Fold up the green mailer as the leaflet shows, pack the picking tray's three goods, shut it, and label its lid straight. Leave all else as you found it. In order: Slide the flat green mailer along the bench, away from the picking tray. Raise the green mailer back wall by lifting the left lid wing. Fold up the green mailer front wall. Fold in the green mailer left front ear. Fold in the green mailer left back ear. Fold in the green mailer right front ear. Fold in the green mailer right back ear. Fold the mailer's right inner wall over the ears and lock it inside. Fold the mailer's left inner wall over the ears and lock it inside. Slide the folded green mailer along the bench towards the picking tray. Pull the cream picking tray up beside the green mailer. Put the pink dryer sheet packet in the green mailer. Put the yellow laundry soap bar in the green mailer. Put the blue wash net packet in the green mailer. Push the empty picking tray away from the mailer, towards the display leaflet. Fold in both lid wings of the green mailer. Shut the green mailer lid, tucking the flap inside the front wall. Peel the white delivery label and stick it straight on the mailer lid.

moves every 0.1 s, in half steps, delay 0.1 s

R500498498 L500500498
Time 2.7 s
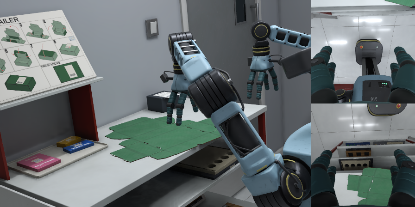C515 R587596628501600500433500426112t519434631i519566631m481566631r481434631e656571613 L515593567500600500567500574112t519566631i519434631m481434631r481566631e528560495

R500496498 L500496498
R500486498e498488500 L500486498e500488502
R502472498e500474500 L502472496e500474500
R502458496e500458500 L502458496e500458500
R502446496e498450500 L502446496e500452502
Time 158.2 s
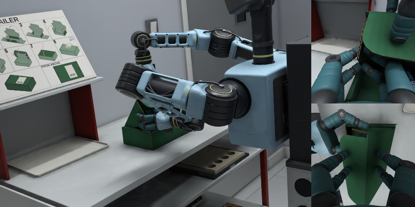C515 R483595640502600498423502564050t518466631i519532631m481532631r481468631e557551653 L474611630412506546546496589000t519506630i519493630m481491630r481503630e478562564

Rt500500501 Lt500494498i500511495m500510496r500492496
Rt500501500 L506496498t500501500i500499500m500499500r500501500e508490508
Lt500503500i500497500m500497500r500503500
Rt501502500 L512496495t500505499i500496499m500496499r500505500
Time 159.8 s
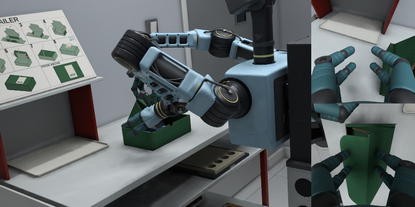C515 R483595639501600498423502564048t518468631i519532631m481532631r481467631e557551653 L462612612429556543546489588030t519523631i519477631m481477631r481522631e476542524

L412502545496554422500e465604410
L413502557497558434500e471580481
Rt501501500 L422502574498566464500
L432506590502574498500
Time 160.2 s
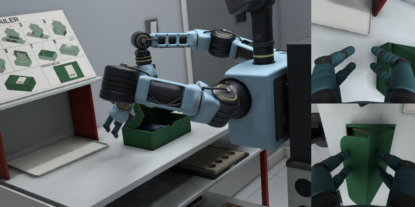C515 R482595639501600498423502564048t518468631i519532631m481532631r481467631e557551653 L448614620476580555562469572030t519523631i519477631m481477631r481523631e470556517

Rt501501501 L441512603503578520500
L454518611501576528500
L488522613501560520500
L530526611499540510500
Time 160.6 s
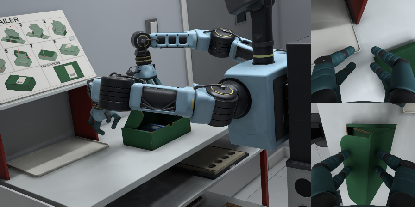C515 R482595639501600498423502564048t519468631i519532631m481532631r481467631e557551653 L438616638496580561590476536030t519523631i519477631m481477631r481523631e467565536

L570530609496520500500
Rt499500500 L591530601492508492500
Rr500502500 L590526574485502483500
L572520540479500475500
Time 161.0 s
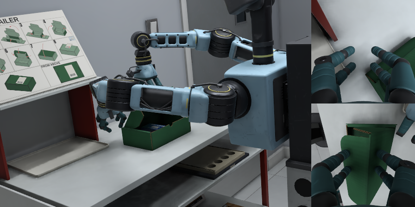C515 R482595639501600498423502564048t519468632i519532631m481532631r481467631e557551653 L446620654504581558594477525030t519523631i519477631m481477631r481523631e470567550

L545510514483500479500
Rt500500499r500502499
Rt500500499
Rr500503499 L508502498r500504501
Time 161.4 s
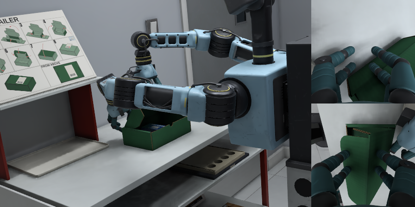C515 R482595639501600498423502564049t518467631i519532631m481532631r481467631e557551653 L455623659515585550591468528030t519523631i519477631m481477631r481519630e474569559

R502500502 Lr500505501
Rr500504500 Lr500506501
Lr500507502
R502504502502502502500i500498500m500498500r500503500 L504502500r500508502
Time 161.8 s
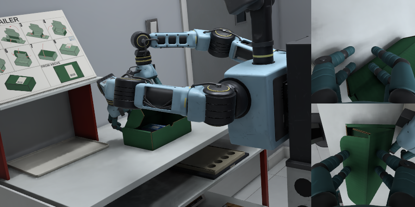C515 R482595639501600498423502564049t518467631i519532631m481532631r481467631e557551653 L456623659515585550591468528030t519523631i519477631m481477631r481519630e473569559

R504516502510504509500t500505500i500492499m500492499r500508499 L504502504
R506532500519506521500t500506500i500491499m500491499r500509499 L502502508500504502500r500508502
R512546493532504536500r500509499
R519556489542502548500t500506499 Lr500506501
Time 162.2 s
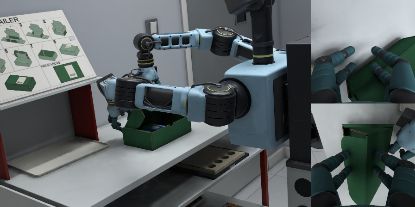C515 R483599639491599508425488565041t518469631i519526630m481526630r481469631e561549657 L456623660515585550591468526030t519523631i519477631m481477631r481524632e474570561

R523562485547500552500t500505499i500498500m500498500e549460528
R525562483545500550500 Lr500503500
R523562483538500546500t500501500i500501500m500501500r500503500 Lr500502500
R521556485530498537500r500501500 Lr500501500
